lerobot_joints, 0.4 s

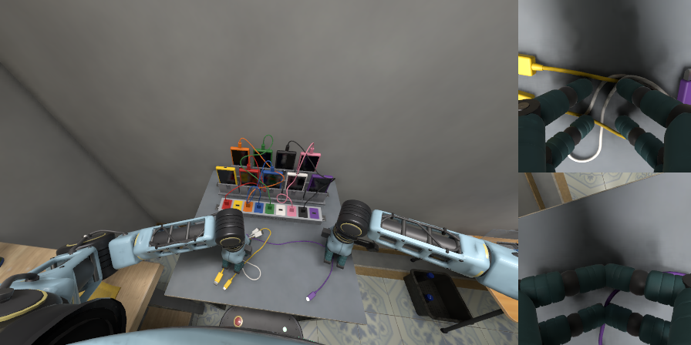R joints 55 57 -86 121 60 -83 -99, 347 -209 16, -3 -7 -100, -97 26 1, 0, tips 19 -4 106, 19 5 107, -19 6 109, -19 -5 108. L joints 29 39 -68 127 42 -99 -117, 291 98 19, -1 0 -100, 98 -20 -1, 19, tips 19 17 131, 19 -18 131, -19 -17 131, -19 18 131. Torso joints 743. Base. Camera 131 9 621, 66 8 -75, 13 -99 0
{"right_j1.pos": 54.7, "right_j2.pos": 57.4, "right_j3.pos": -86.1, "right_j4.pos": 121.0, "right_j5.pos": 59.9, "right_j6.pos": -82.5, "right_j7.pos": -99.0, "right_grip.pos": 0, "right_thumb_x.pos": 18.6, "right_thumb_y.pos": -3.9, "right_thumb_z.pos": 106.4, "right_index_x.pos": 18.6, "right_index_y.pos": 4.7, "right_index_z.pos": 107.5, "right_middle_x.pos": -18.6, "right_middle_y.pos": 5.5, "right_middle_z.pos": 108.5, "right_ring_x.pos": -18.6, "right_ring_y.pos": -5.3, "right_ring_z.pos": 108.4, "left_j1.pos": 29.5, "left_j2.pos": 38.6, "left_j3.pos": -68.1, "left_j4.pos": 126.7, "left_j5.pos": 42.0, "left_j6.pos": -98.5, "left_j7.pos": -116.8, "left_grip.pos": 17, "left_thumb_x.pos": 19.1, "left_thumb_y.pos": 17.3, "left_thumb_z.pos": 130.6, "left_index_x.pos": 18.6, "left_index_y.pos": -17.7, "left_index_z.pos": 130.8, "left_middle_x.pos": -18.6, "left_middle_y.pos": -17.3, "left_middle_z.pos": 131.2, "left_ring_x.pos": -18.6, "left_ring_y.pos": 17.5, "left_ring_z.pos": 130.9, "t1.pos": 743.1, "forward.pos": 0.0, "left.pos": 0.0, "turn_left.pos": 0.0}

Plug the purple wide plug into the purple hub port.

{"right_j1.pos": 54.7, "right_j2.pos": 57.1, "right_j3.pos": -86.1, "right_j4.pos": 120.8, "right_j5.pos": 59.9, "right_j6.pos": -82.6, "right_j7.pos": -98.9, "right_grip.pos": 0, "right_thumb_x.pos": 18.6, "right_thumb_y.pos": 11.9, "right_thumb_z.pos": 90.8, "right_index_x.pos": 18.6, "right_index_y.pos": -17.9, "right_index_z.pos": 78.9, "right_middle_x.pos": -18.6, "right_middle_y.pos": -18.1, "right_middle_z.pos": 77.8, "right_ring_x.pos": -18.6, "right_ring_y.pos": 18.5, "right_ring_z.pos": 78.4, "left_j1.pos": 29.4, "left_j2.pos": 38.6, "left_j3.pos": -68.3, "left_j4.pos": 126.6, "left_j5.pos": 41.7, "left_j6.pos": -98.5, "left_j7.pos": -116.8, "left_grip.pos": 17, "left_thumb_x.pos": 18.5, "left_thumb_y.pos": 17.6, "left_thumb_z.pos": 130.9, "left_index_x.pos": 18.6, "left_index_y.pos": -17.6, "left_index_z.pos": 130.9, "left_middle_x.pos": -18.6, "left_middle_y.pos": -18.5, "left_middle_z.pos": 131.9, "left_ring_x.pos": -18.6, "left_ring_y.pos": 17.4, "left_ring_z.pos": 131.0, "t1.pos": 743.0, "forward.pos": 0.0, "left.pos": 0.0, "turn_left.pos": 0.0}
